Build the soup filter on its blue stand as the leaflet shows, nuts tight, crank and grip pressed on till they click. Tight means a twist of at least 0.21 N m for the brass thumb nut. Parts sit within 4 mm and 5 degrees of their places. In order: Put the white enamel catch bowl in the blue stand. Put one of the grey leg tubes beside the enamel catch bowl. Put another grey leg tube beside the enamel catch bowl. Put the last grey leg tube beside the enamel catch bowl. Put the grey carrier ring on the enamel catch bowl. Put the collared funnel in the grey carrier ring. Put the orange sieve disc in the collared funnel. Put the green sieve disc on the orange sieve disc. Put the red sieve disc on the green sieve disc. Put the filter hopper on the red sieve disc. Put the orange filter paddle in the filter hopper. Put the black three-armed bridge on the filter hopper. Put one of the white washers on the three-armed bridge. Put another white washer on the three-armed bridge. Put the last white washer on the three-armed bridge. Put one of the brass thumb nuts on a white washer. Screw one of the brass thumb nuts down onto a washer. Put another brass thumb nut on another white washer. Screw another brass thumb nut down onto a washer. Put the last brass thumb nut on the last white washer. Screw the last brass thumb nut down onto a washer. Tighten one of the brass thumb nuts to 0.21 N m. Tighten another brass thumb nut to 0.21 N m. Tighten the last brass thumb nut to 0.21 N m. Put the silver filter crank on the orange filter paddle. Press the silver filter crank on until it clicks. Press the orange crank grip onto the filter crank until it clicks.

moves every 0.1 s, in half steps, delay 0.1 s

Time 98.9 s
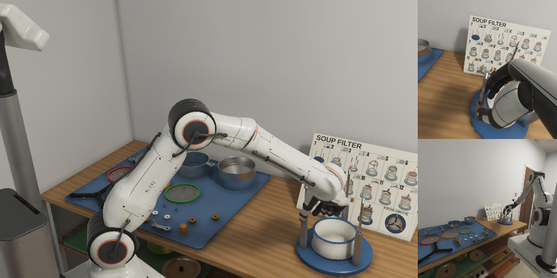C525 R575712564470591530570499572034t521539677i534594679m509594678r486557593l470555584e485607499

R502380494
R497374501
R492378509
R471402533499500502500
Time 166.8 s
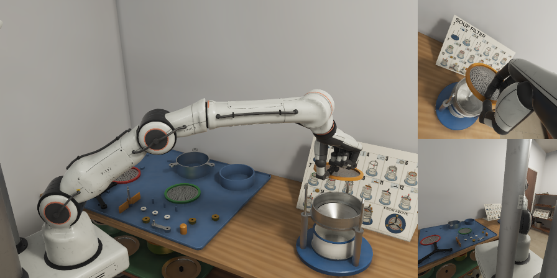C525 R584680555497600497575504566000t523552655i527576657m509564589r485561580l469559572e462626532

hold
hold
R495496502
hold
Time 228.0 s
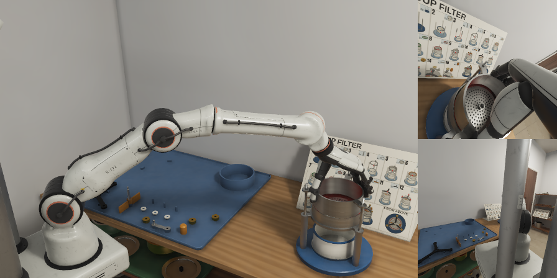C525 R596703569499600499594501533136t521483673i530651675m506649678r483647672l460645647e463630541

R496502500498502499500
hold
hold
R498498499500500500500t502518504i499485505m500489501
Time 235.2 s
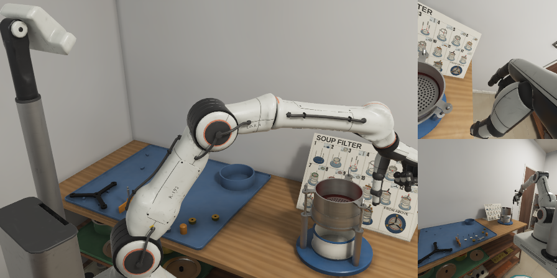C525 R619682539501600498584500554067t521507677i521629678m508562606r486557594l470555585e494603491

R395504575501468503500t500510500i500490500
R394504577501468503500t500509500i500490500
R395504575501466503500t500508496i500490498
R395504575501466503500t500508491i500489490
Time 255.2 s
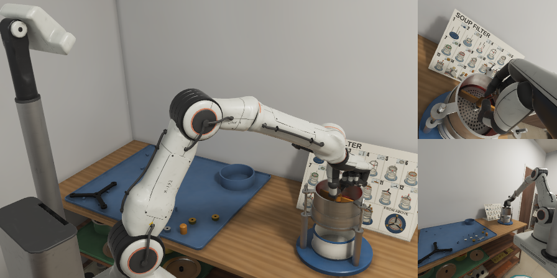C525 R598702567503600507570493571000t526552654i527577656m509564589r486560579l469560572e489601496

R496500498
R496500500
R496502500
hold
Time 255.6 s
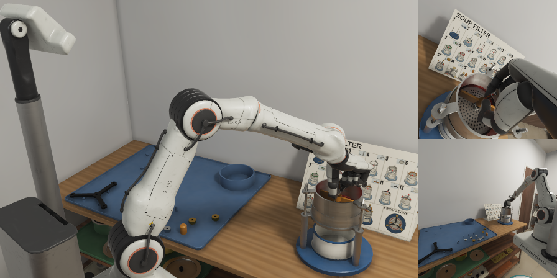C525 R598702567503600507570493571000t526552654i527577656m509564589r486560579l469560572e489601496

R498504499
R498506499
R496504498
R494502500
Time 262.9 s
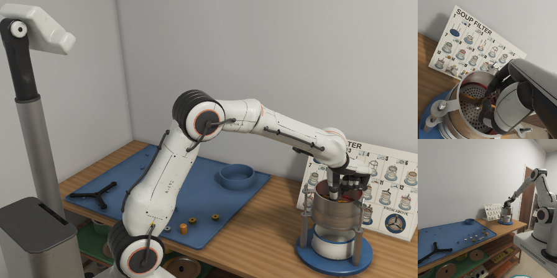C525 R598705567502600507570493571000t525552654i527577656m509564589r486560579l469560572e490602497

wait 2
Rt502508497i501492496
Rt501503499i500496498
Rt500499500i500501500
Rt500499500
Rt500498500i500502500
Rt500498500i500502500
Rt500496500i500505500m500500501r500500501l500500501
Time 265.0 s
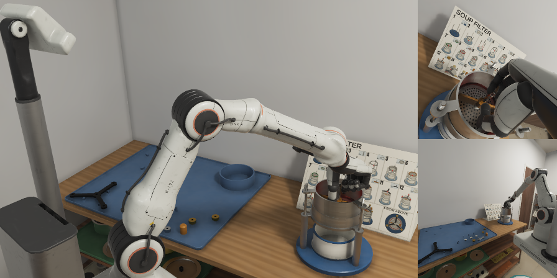C525 R598703566502600507570493571013t525542654i525591657m509562605r486557594l469556584e490601496

R498450499
R498434499
R498432499
R498446499
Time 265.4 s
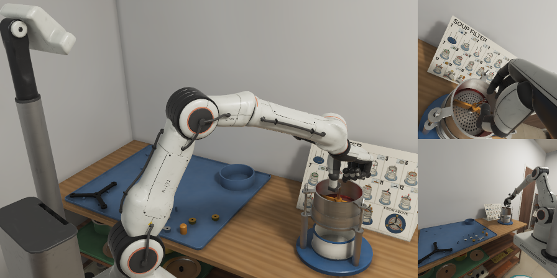C525 R598691567503600507570493571013t525542654i525591657m509562605r486557594l470555585e486599495

R499468497
R499486497
hold
R498498499
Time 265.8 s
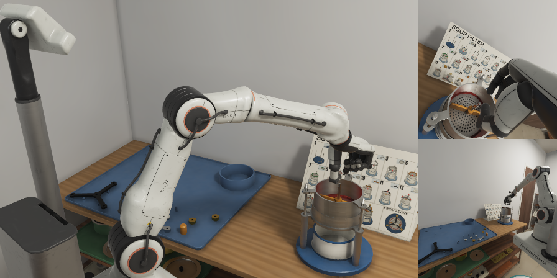C525 R598687567502600507570493571013t525542654i525591657m509562605r486557594l470555585e485599494

hold
Rt500497504i499503504m499500504
Rt500485515i498520517m499500521
Rt500464522i500539521m497523554
Rt501454516i507543514m498567565
Rt498460504i507530503m501582544
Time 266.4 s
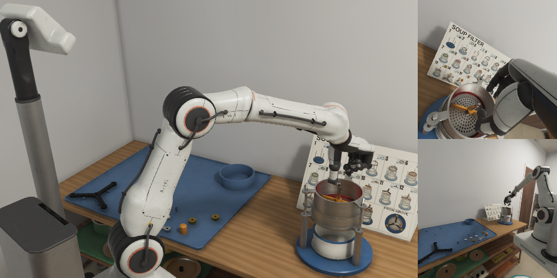C525 R598687567502600507570493572063t525515675i524625678m507573650r486557594l470555585e486599494

Rt497478498i508511499m503558514
Rt497492498i505506498m503526500
hold
Rt499503501i501504499m500499500
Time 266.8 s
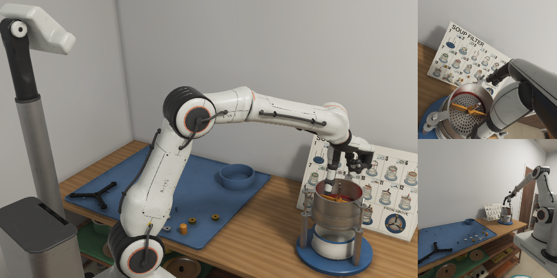C525 R598687567502600507570493572136t522484675i533642679m509646678r486557594l470555585e486599494

R482498506t499508501i500497499m500491499
R463498515497502501500t500512501i500492499m500489500
R440498524497504503500t500512501i500491499m500488500
R419498533496504505500i500490499m500488500
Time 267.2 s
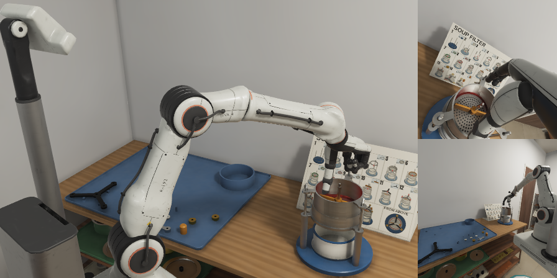C525 R595687568502600506570494571127t521491676i533638679m509640678r486557594l470555585e483598494

R400498540494504504500t500504500i500488500m500488500
R387496548493504506500i500487500m500488500
R381496550492504508500t500502498i500487500m500488500
R379498549492504508500t500508499i500488500m500488500
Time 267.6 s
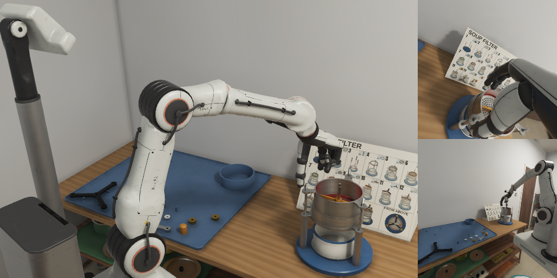C525 R571687578498600502573500568100t521500677i533621678m509622678r486557594l470555585e468593493

R379498549492504508500t500512500i500488500m500488500
R379498549492504508500t500512500i500488500m500488500
R381498550492504508500t500512500i500488500m500488500
R384500549494504508500t500512500i500488500m500488500
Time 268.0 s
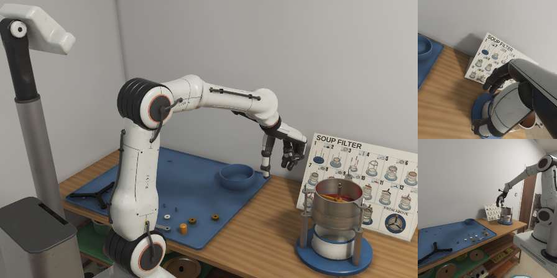C525 R545687589494600497575506565070t521514677i533605678m509606678r486557594l470555585e460591491

R381502550493504510500t500511500i500496500m500495500
R382504548493504510500t500511500i500496500m500495500
R381510550494504508500t500511500
R381516550495506507500t500511500
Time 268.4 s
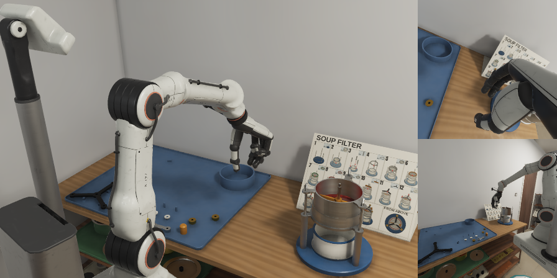C525 R518688600489599493577513562047t521529677i533596678m509597678r486557594l470555585e456591492

R385522547497506503500t500503499i500497499m500497499r500500499l500500499
R382526548501504498500t499500500i501500500m500499500r499500500
R383532546503504497500t499500500i500501500r499500500
R384538544506504496500t501508499i500498500m500497499r500500498l500501499
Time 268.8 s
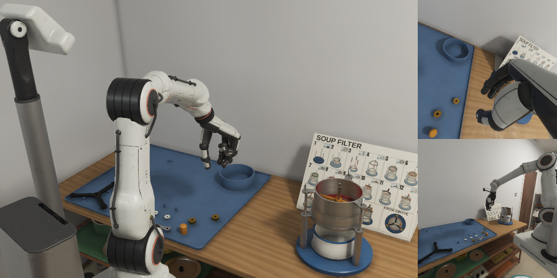C525 R493693611489599492580513558039t521534676i534594678m509594678r486557594l470555584e453592497

R387542541506504496500t500501500i500501500m500501500r501500500l501500500
R389540542503504497500t500501500i500500501m500500499
R385540545503504497500t500499501i500502501m500502501r500500501
R385542545503504497500
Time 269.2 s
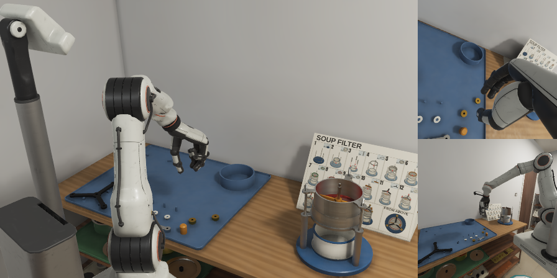C525 R468702621493600495583509556036t521537676i534595678m509594677r486557593l470555584e448594508

R388542544503504497500
R391540543506504496500
R385542545506506496500
R388542544504506495500
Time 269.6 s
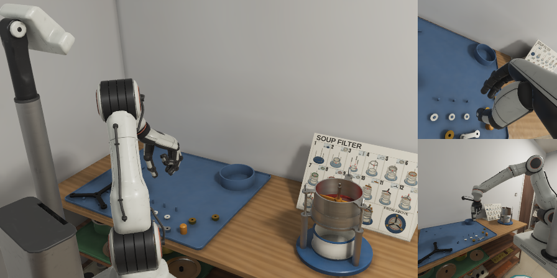C525 R443712631497600498585503552036t521538677i534595679m509595678r486557594l470555584e438601522

R388544544504504495500
R388544544503504497500
R391546543
R393548544502502501500
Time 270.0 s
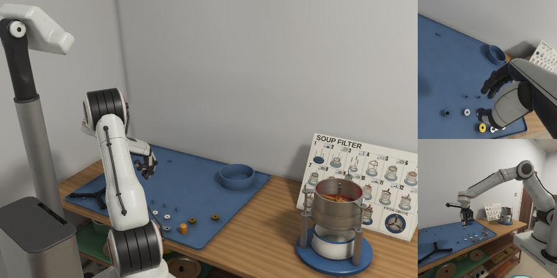C525 R421721640501600500587499549036t521538677i534595679m509595678r486557594l470555584e428611532

R395550543
R400548542501500503500
R413544537
R421538532501500503500
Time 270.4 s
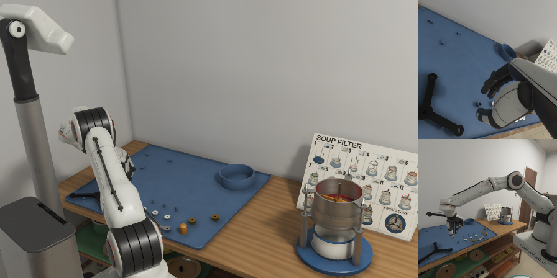C525 R395733651502600499588499547036t521538677i534595679m509595678r486557594l470555584e412634546

R434532527503502503500
R445526522
R460520518501500503500
R470514514
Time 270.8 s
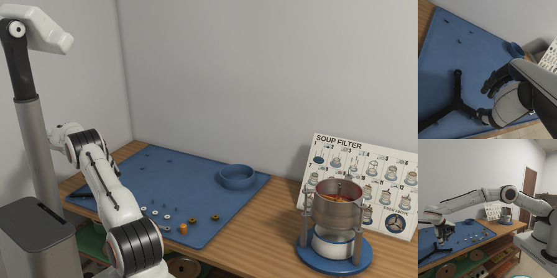C525 R381740656501600500589499546036t521538677i534595679m509595678r486557594l470555584e405652551

R486506507
R495500502
hold
hold
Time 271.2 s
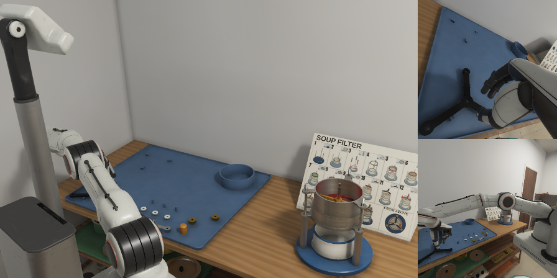C525 R378742658500600500589500546036t521538677i534595679m509595678r486557594l470555584e404656551

hold
hold
R503498497
R505498498
hold
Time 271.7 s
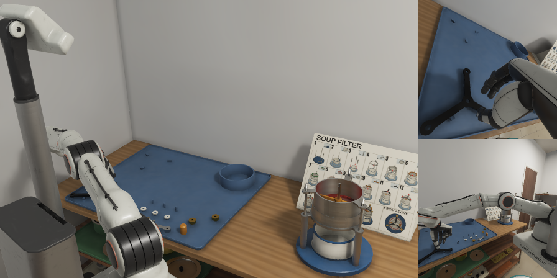C525 R378742658500600500589500546036t521538677i534595679m509595678r486557594l470555584e404655551

hold
hold
R502508496
R502520494500498500500
R502532494
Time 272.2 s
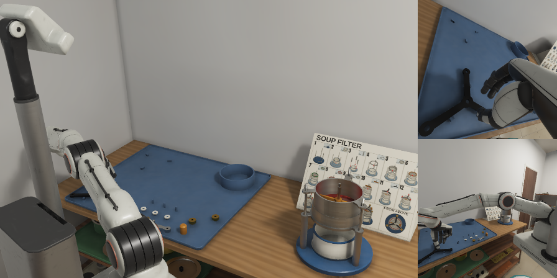C525 R378742658500600500589500546036t521538677i534595679m509595678r486557594l470555584e404655551

R502536496502498501500
R502534496
R502526496
R502518496
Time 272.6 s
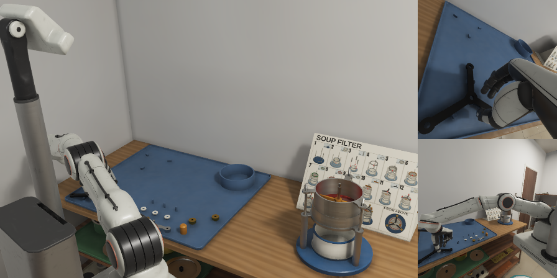C525 R379751658500600500588500548036t521538677i534595679m509595678r486557594l470555584e404657552

R501512498
hold
hold
hold
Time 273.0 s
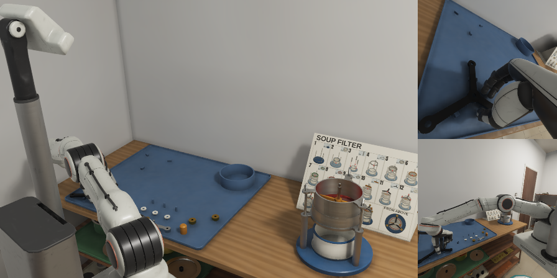C525 R379753658500600500588500548036t521538677i534595679m509595678r486557594l470555584e404658552

Rt500506500i500493500m500494500
hold
Rt500506500i500493500m500494500
Rt500505500i500493500m500494500
Rt500504500i500493500m500494500
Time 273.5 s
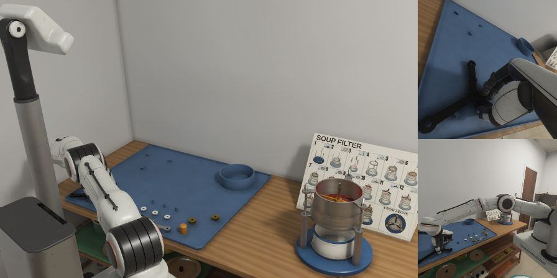C525 R379753658500600500588500548022t522544677i534588679m509588678r486557594l470555584e404658552

Rt500505500i500493500m500494500
Rt499500500i500497499m500494500
Rt500506498i499494498m500497498
Rt502521493i498489496m499492495r500501497l500501498
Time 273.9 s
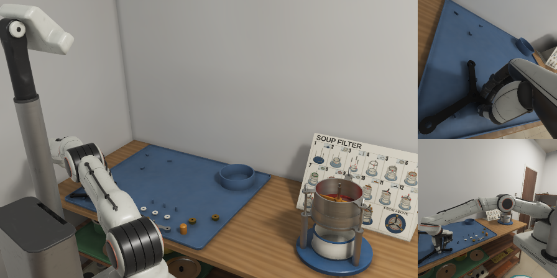C525 R379753658500600500588500548015t521545677i534582679m509582679r486557594l470555584e404658552

Rt503534487i497484494m499487493r500500496l501500496
Rt504537486i496482493m499485493r500500496l501501496
Rm499484493r500500496l501501496
Ri496481493r500500496l501501496
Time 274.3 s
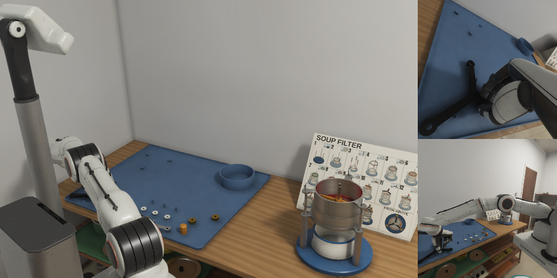C525 R379753658500600500588500547012t521548676i534581678m509582677r486557590l470556581e404658552

Rm499484492r500501496l500501497
Rr500501496l500501497
R502496496r499501496l500501497
R501490498
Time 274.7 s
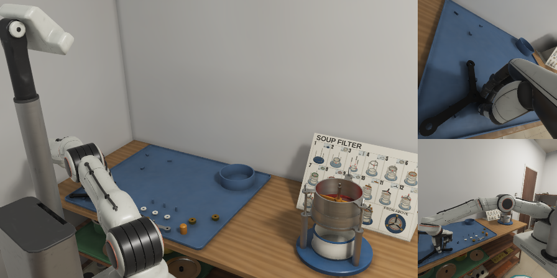C525 R379753658500600500588500547012t521548677i534581679m509582678r486558584l470558576e404658552

R501478498r499501497l500501497
R501468498
R515456491r500502498
R538446481
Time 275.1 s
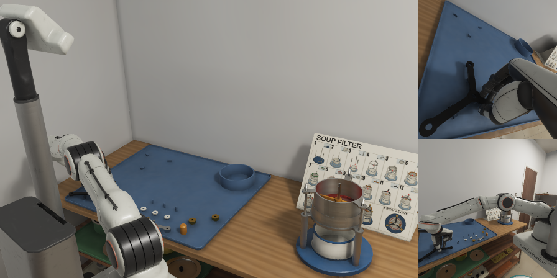C525 R378749658500600500588500547012t521548677i534581679m509582678r486559581l469559573e404656551

R564442471
R584452461r499502499
R594464457
R602464454
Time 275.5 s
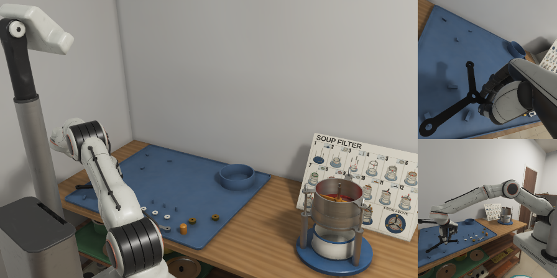C525 R393738651499600501588500548012t521548677i534581679m509582678r486561580l469559572e414631544

R611460449
R616456447
R616458447
R616458447
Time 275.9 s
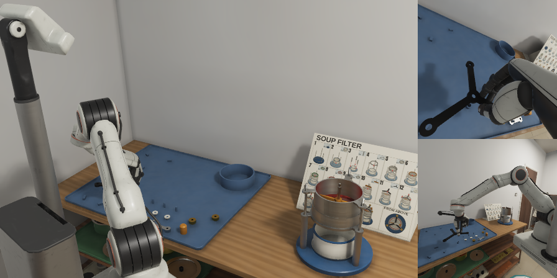C525 R414731642499600501588500548012t521548677i534581679m509582678r485561579l469559572e424616537

R618458448
R616458447t506535485l500501500
R615458449497502497500
R613458448
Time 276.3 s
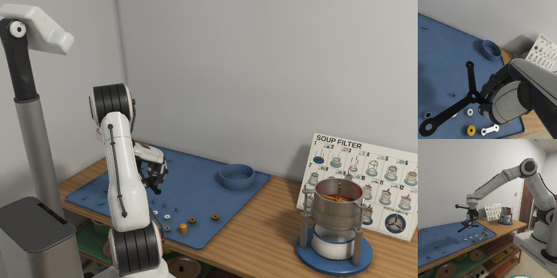C525 R443721629499600501588500548011t522549676i534581679m509582678r485561579l469560572e439601521

R613460448
R615460449
R615458449
R613458448
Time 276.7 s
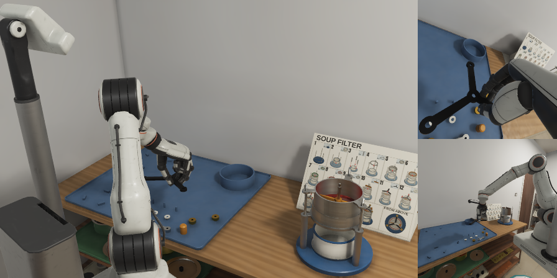C525 R468713618500600500588500547011t522549676i534581679m509582678r485561579l468560572e448594507

R612458450
R615458449
R613458448
R616458447500502500500
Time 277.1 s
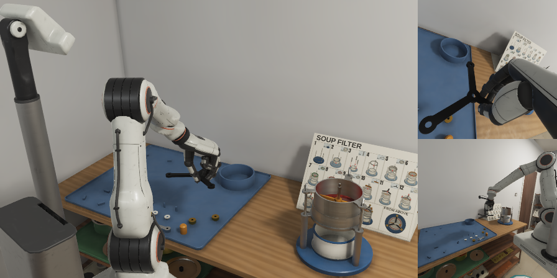C525 R490705609500600500588500548011t522549676i534581679m509582678r485561579l468560572e452592497

R615458449
R615458449499502497500
R613458448
R613458448
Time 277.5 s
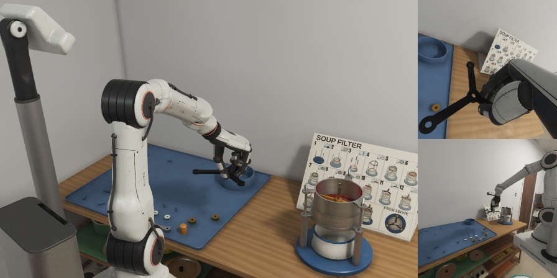C525 R518695596499600500588501547011t522549676i534581679m509582678r485561579l468560572e454590488

R618456448
R615456449
R612458450
R612460450
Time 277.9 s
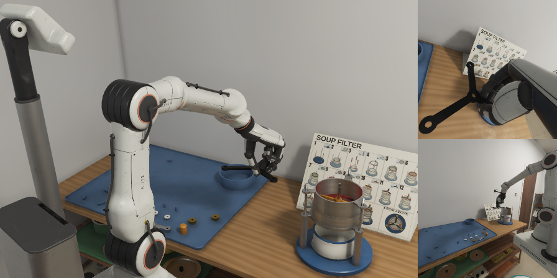C525 R543686585499600500588501547011t522549676i534581679m509582678r485561579l468560572e456590487

R615462449
R618470448501502498500
R618480446
R611496449
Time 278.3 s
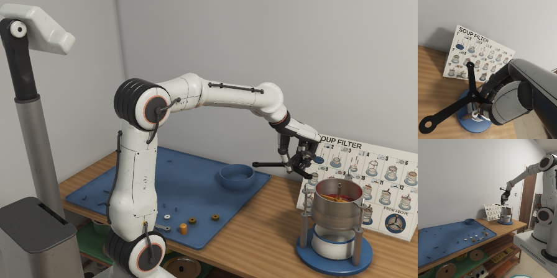C525 R569679574499600500589501547011t522549676i534581679m509582678r485561579l468560572e465592490

R605506453t504534487i496480492
R588514461
R576516465
R562514472
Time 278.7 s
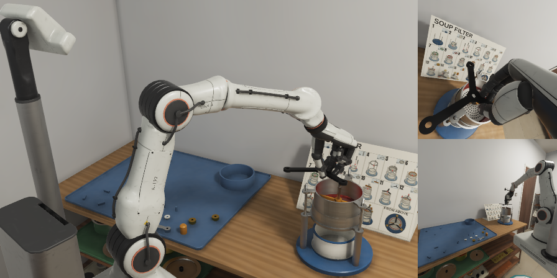C525 R590681564499600500589501546012t522549676i534581679m509582678r485561579l468560572e477595494

R548512479
R531508487
R519504491
R509500495
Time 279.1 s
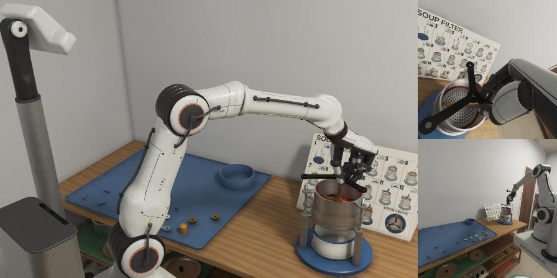C525 R600684560499600500589500546012t522549676i534581679m509582678r485561579l468560572e482597495

hold
hold
hold
hold
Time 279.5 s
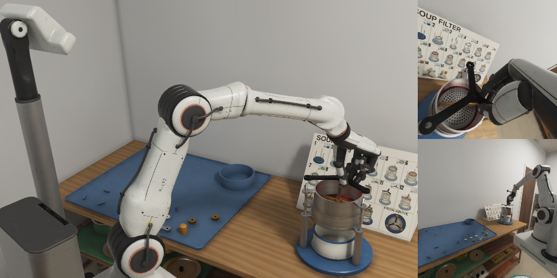C525 R601684559500600500589500546012t522549676i534581679m509582678r485561579l468560572e483598495

hold
R496498500
hold
hold
hold
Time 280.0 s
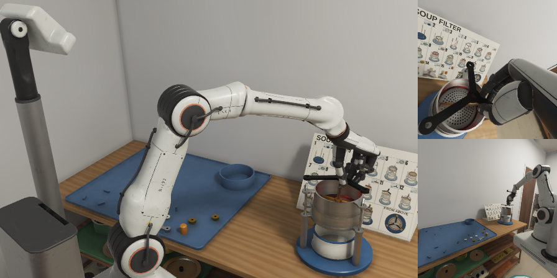C525 R601684560500600500589500546012t522549676i534581679m509582678r485561579l468560572e483598495

R496500498503500499500
R494502498503502497500
R495504496504502495500
R494504498506502496500
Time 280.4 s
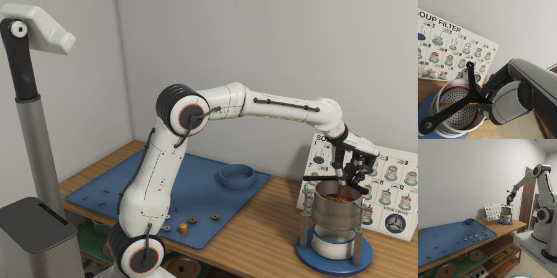C525 R601685559502600502589497545012t522549676i534581679m509582678r485561579l468560572e481597494

hold
R496502498503500497500
R499500497
hold
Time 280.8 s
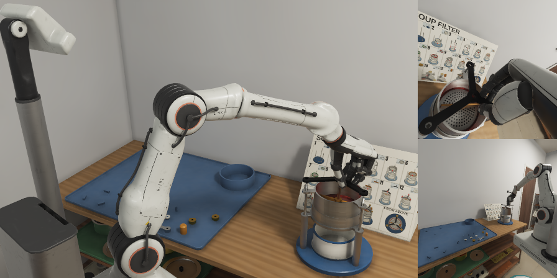C525 R600686560504600505589494545012t522549676i534581679m509582678r485561579l468560572e480596493

hold
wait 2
R498502499
R498506499
R496506498502500501500
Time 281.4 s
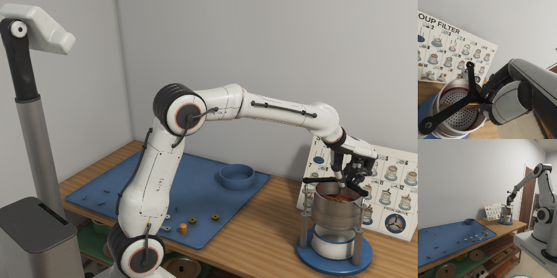C525 R601687559504600505589494545012t522549676i534581679m509582678r485561579l468560572e480596493

R498504499
R499502497
R498502499
R498502499
